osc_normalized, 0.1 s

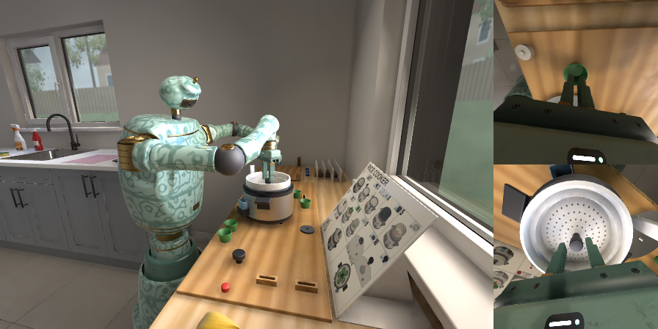R 479 34 182, 0 0 -100, -67 74 0, 36. L 439 433 76, 0 0 -100, 97 -26 0, 9. Base. Camera 615 -840 457, -24 94 -24, 97 24 -3

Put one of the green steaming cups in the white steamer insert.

[-0.047, -0.061, 0.084, 0.000, 0.000, 0.149, 0.34, 0.000, 0.000, 0.000, 0.000, 0.000, 0.000, 0.83, 0.000, 0.000, 0.000]
